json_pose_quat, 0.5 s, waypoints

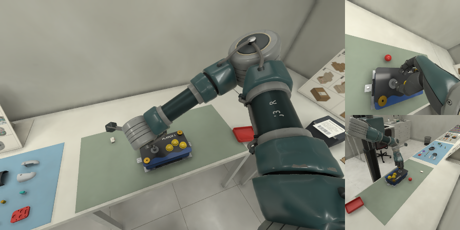R 479 -75 106, 1 0 -100, 84 -54 1, 29, tips 15 24 124, 24 68 126, 6 69 125, -10 40 66, -22 39 59. Base. Head -20 46. Camera 129 -31 611, 65 -24 -72, -34 -94 0
{"arm": {"position": [0.479, -0.075, 0.106], "rotation": [0.003, 0.876, 0.482, 0.004], "gripper": 0.029, "thumb": [0.015, 0.024, 0.124], "index": [0.024, 0.068, 0.126], "middle": [0.006, 0.069, 0.125], "ring": [-0.010, 0.040, 0.066], "little": [-0.022, 0.039, 0.059]}, "base": [0.000, 0.000, 0.000], "head": [-0.351, 0.799]}

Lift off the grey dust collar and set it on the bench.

{"arm": {"position": [0.471, -0.075, 0.104], "rotation": [0.003, 0.877, 0.481, 0.002], "gripper": 0.030, "thumb": [0.015, 0.025, 0.124], "index": [0.024, 0.068, 0.125], "middle": [0.006, 0.068, 0.125], "ring": [-0.010, 0.041, 0.065], "little": [-0.021, 0.039, 0.060]}}
